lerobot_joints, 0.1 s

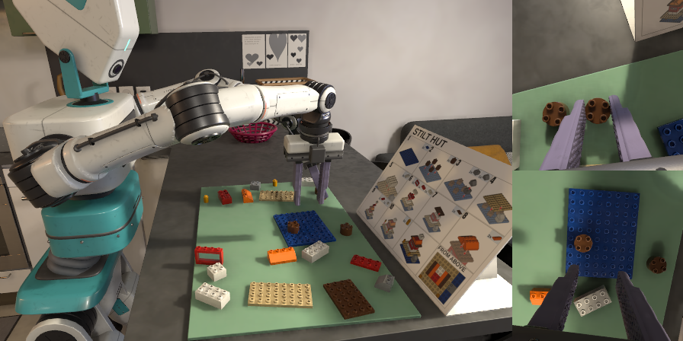R joints 114 16 -116 61 -54 81 -52, 576 -104 1027, 0 13 -99, 100 -1 0, 48. L joints 107 12 -124 60 -74 55 -142, 679 104 941, 37 -5 -93, -13 -99 0, 30. Torso joints 355. Base. Camera 353 -867 1415, 11 92 -37, 99 -13 -2
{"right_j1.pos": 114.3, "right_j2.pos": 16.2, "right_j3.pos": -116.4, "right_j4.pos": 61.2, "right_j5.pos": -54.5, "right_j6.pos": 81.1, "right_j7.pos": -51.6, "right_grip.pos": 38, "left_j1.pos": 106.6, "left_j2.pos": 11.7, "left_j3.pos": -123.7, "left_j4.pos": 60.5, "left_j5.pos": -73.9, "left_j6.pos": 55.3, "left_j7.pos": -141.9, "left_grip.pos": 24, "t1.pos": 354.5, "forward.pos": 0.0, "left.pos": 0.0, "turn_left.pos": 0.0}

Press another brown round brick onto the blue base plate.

{"right_j1.pos": 113.6, "right_j2.pos": 22.4, "right_j3.pos": -116.7, "right_j4.pos": 57.8, "right_j5.pos": -53.1, "right_j6.pos": 77.7, "right_j7.pos": -42.7, "right_grip.pos": 38, "left_j1.pos": 110.1, "left_j2.pos": 7.9, "left_j3.pos": -124.9, "left_j4.pos": 63.8, "left_j5.pos": -74.6, "left_j6.pos": 57.7, "left_j7.pos": -128.5, "left_grip.pos": 0, "t1.pos": 354.5, "forward.pos": 0.1, "left.pos": 0.0, "turn_left.pos": 0.0}
